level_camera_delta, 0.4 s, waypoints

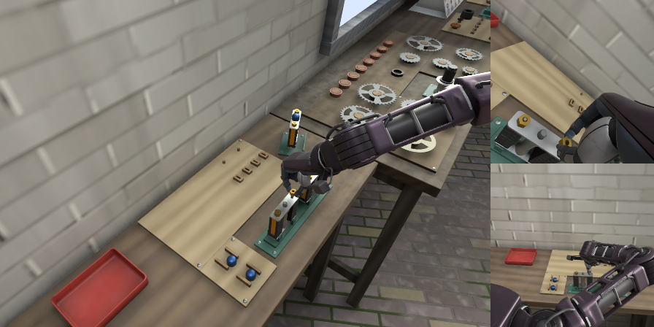R 107 553 481, 0 100 0, -73 0 69, 3, tips 13 28 104, 13 49 105, 6 38 53, -8 35 47, -18 35 43. Base. Camera 1536, 0 70 71, 100 -1 0

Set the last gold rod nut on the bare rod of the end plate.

R499510500500500500497t501508498i501491497m500500500r500499501l501499500 B500500500
